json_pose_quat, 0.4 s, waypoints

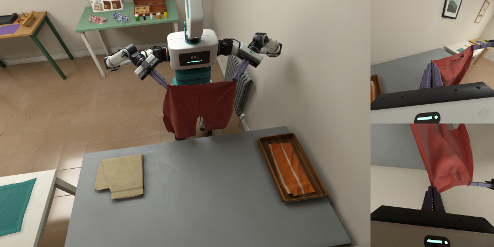R 481 -191 505, 62 65 -44, -53 76 36, 3. L 478 166 506, 68 -64 -36, -56 -77 30, 3. Base. Camera 1174 -156 1143, -58 3 -82, 12 99 -4
{"right": {"position": [0.481, -0.191, 0.505], "rotation": [0.435, -0.163, 0.832, 0.303], "gripper": 0.003}, "left": {"position": [0.478, 0.166, 0.506], "rotation": [0.290, 0.806, -0.173, 0.486], "gripper": 0.003}, "base": [0.000, 0.000, 0.000]}

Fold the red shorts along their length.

{"right": {"position": [0.467, -0.192, 0.496], "rotation": [0.427, -0.160, 0.836, 0.305], "gripper": 0.000}, "left": {"position": [0.464, 0.167, 0.496], "rotation": [0.292, 0.813, -0.170, 0.475], "gripper": 0.000}}
